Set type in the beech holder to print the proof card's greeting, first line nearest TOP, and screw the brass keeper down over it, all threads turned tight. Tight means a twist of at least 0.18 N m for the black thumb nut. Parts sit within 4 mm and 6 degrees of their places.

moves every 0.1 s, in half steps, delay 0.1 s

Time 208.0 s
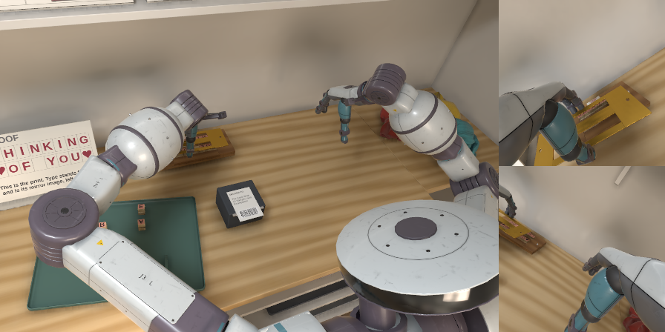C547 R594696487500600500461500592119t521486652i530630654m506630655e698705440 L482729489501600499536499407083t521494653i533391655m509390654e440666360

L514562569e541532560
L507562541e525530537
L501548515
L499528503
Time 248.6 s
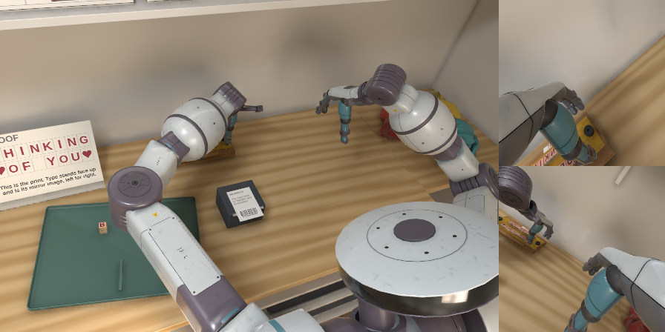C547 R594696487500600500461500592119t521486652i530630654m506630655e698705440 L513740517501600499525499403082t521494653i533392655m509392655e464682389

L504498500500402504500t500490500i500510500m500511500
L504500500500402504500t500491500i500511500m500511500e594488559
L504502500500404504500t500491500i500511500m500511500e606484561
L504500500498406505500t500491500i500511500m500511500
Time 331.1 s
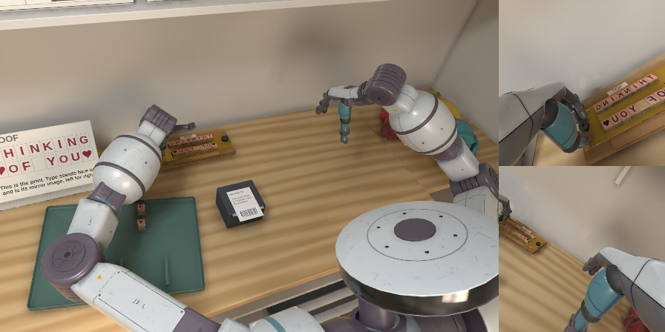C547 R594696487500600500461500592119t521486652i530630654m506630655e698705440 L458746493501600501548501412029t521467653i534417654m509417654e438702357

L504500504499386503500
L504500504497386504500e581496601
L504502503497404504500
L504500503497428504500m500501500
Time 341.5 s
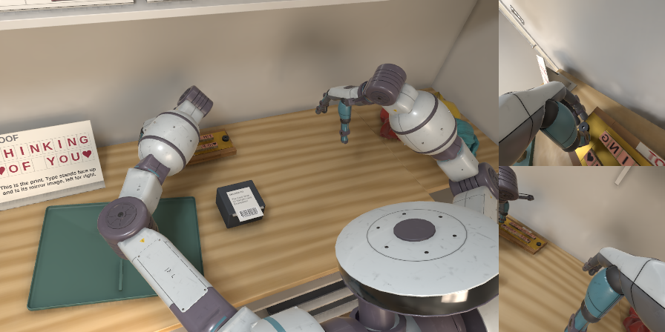C547 R594696487500600500461500592119t521486652i530630654m506630655e698705440 L458746493499600501600501506022t522465653i533422655m509423655e459703383

Lt500491498i500503499m500503498
Lt501490498
L498500501
L498500501500502500500t501494499
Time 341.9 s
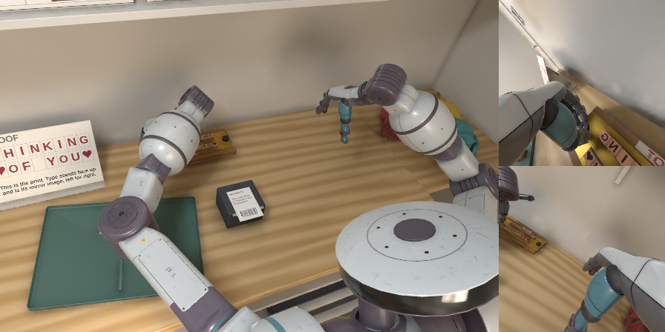C547 R594696487500600500461500592119t521486652i530630654m506630655e698705440 L459747494498600500600502506016t522462653i534425654m509425653e459703384

L498500501500520500500t500497499m500501500
L497500499500546500500
L496500497500578500500t500496499e435496432
L496500497500602500500
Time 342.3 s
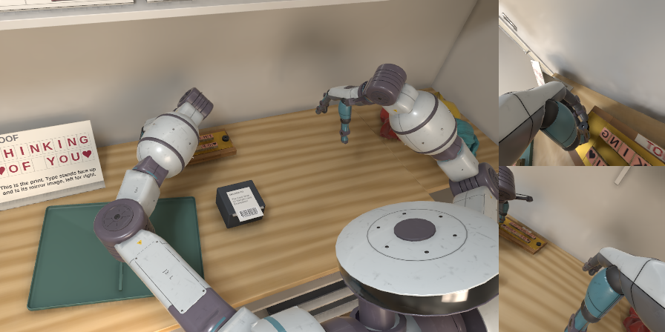C547 R594696487499600500461500592119t521486652i530630654m506630655e698705440 L459747494498600500600502491016t522462653i534425654m509426653e456703380

L496500497502612499500e422500400
L496502497501614497500e432500407
L496502497501604497500e445488420
L496500497503594496500m500501500
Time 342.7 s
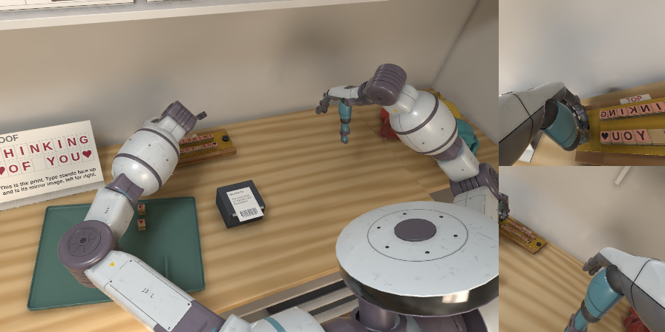C547 R594696487499600500461500592119t521486652i530630654m506630655e698705440 L459747493498600500566501425015t523461653i534425654m509426653e442702363

L495500498503586496500t498497499
L495502498503580496500e486506476
L496500500501578497500
L496500500501576497500
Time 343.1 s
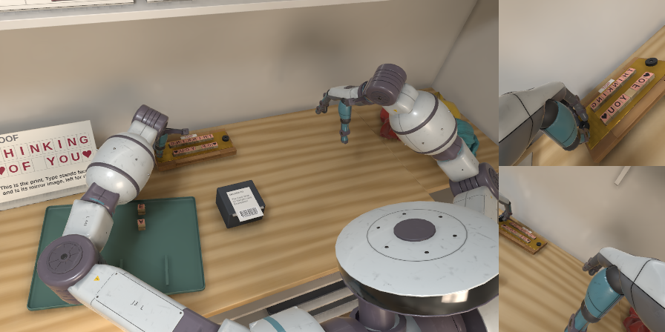C547 R594696487500600500461500592119t521486652i530630654m506630655e698705440 L458746493499600501510501400015t523460652i534424654m509425654e436702355

L496502500501576497500t498498500i499503500
L496502500501576497500m500502499
L496502500499576498500i499504499
L496502500497580499500e545498569
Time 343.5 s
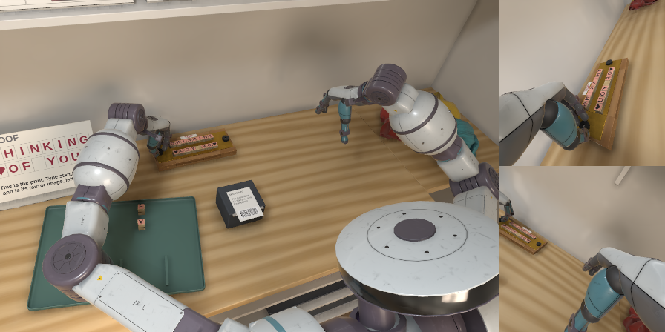C547 R594696487500600500461500592119t521486652i530630654m506630655e698705440 L458746493500600502457502410015t522460652i534423655m509425654e439704358

L496504502497586499500i499505498m500503499
L496504502497586499500t500499500i500503500m500502500
L496502502498576501500t501500500i500501500m500501500
L497502499498552501500t500501500i500499500m500499500
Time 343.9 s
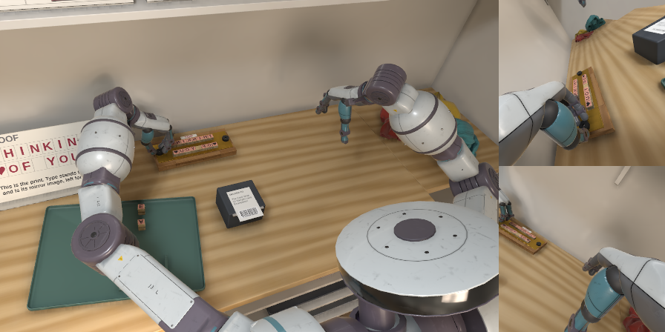C547 R594696487500600500461500592119t521486652i530630654m506630655e698705440 L458746494502600501414502449015t521459653i534423655m509425654e450703374

L499502498498504501500
L498504496496460502500t499502500i500499500m500499500e453512450
L497502495498430501500t500502500i500499500m500498500
L498500496500416500500t500504500i500496500m500496500
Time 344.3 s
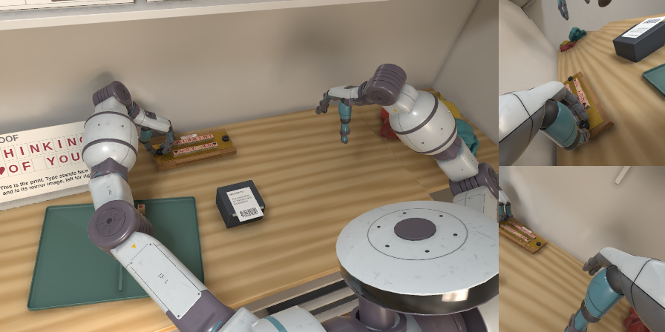C547 R594696487500600500461500592119t521486652i530630654m506630655e698705440 L457747493501600500410501457018t521460653i534421655m509423654e453702378

L499502498502414499500t500503500i499496500m500496500
L502502499504418498500i499496500e446498422
L503500501504422500500m500499500
L502500499504424500500m500501500
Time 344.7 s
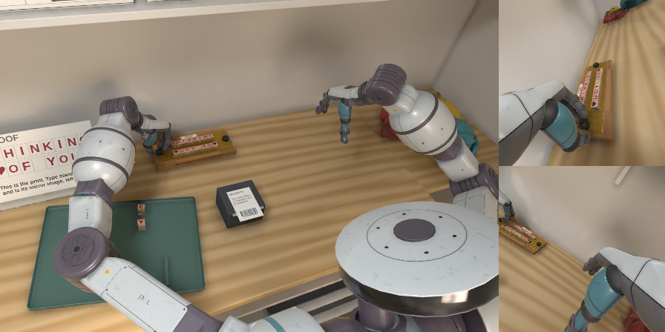C547 R594696487499600500461500592119t521486652i530630654m506630655e698705440 L457747493501600500449500414025t521464653i533418655m509419654e440704361

L504500500504426498500m500500499
L503500501502426499500t500501500i500501500m500499500
L505500502501424502500m500499500
L505500502501420502500t503500500
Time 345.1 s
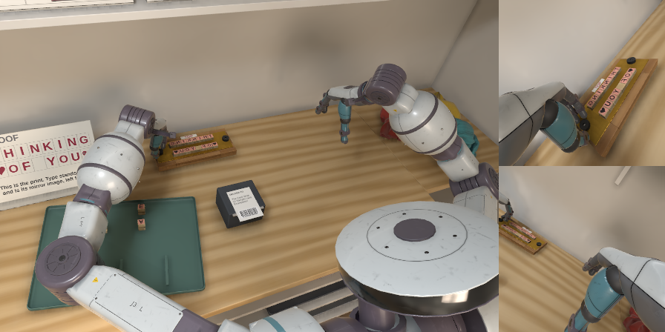C547 R594696487500600500461500592119t521486652i530630654m506630655e698705440 L457747493501600501500501400027t519465653i533416655m509419654e436701354

L508500503503416501500t506500501
L511500504501408502500t508500501
L506500504499398503500t504500500
L503502505499390503500e560494586
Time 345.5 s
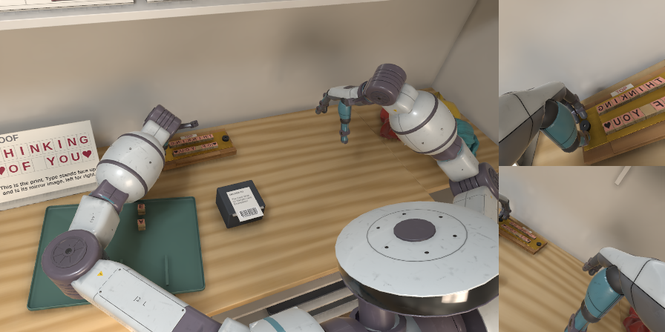C547 R594696487500600500461500592119t521486652i530630654m506630655e698705440 L458746493500600501557501418027t522465653i533417655m509418654e439701359

L503500505499386503500t501500500
L504500504497396504500t499500500
L504500503497416504500e570496579
L503500501497444504500t498502500i500504500m500503500
